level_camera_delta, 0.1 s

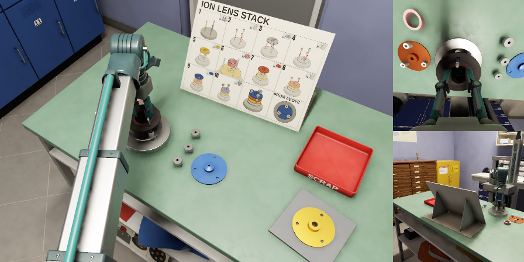R -176 742 659, 0 100 0, 90 0 -44, 29. Camera 845, -2 78 62, 100 3 0

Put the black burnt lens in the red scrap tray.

R500470500500500500471
